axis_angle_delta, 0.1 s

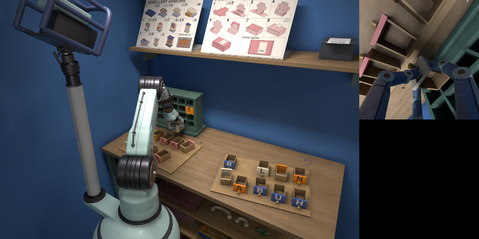R 615 297 104, 31 1 -95, 95 3 31, 35, tips 0 -9 141, 31 12 146, -31 12 146. Base. Camera -458 -532 871, 71 52 -47, 56 -82 -6

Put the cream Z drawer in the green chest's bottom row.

position: 1.4 0.1 0.0; rotation: 0.00 -1.00 0.01 1.8; gripper: 2.0; thumb: 0.0 0.3 -0.2; index: -2.3 -0.4 -0.8; middle: 2.3 -0.4 -0.8
base: 0.0 0.0 0.0
